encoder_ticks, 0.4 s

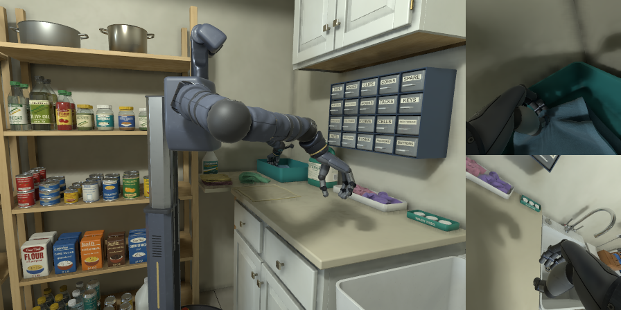R joints 67 63 -79 118 46 -65 59, 525 -250 1061, -1 0 -100, 100 6 -1, 31, tips 15 24 124, 21 70 125, 4 70 125, -13 70 122, -28 72 109. L joints 64 55 -122 17 79 -48 107, 419 848 948, 8 26 -96, 40 -89 -21, 1, tips 14 -40 123, 21 -58 125, 4 -56 127, -13 -52 122, -28 -54 109. Torso joints 843. Base. Camera 288 -1078 1286, -9 99 -13, 100 10 1
2812,2764,1149,3386,2567,1311,2717,31,15,24,124,21,70,125,4,70,125,-13,70,122,-28,72,109,2773,2673,661,2242,2951,1507,3267,1,14,-40,123,21,-58,125,4,-56,127,-13,-52,122,-28,-54,109,843,0,0,2048

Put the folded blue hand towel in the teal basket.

2812,2764,1149,3386,2567,1311,2717,31,15,23,124,21,70,125,4,70,125,-12,70,122,-27,73,109,2773,2673,661,2241,2952,1506,3267,25,15,-25,125,21,-68,126,4,-68,126,-13,-67,122,-28,-68,109,843,0,0,2048
